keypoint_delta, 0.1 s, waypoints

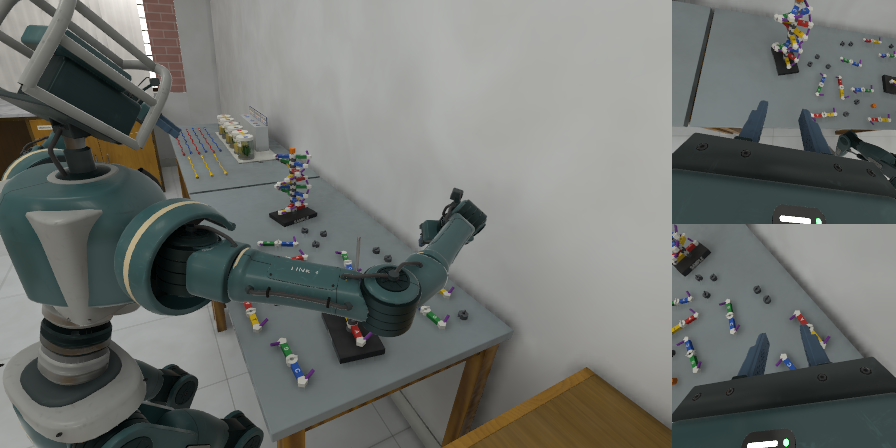R 268 460 799, -5 69 72, 100 1 6, 44. L -514 297 1181, 69 70 21, 29 0 -96, 44. Base. Camera 1429, 2 46 89, 100 -4 0

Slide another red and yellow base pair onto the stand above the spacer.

R522580557535501511534500485 L500500500 B500500500
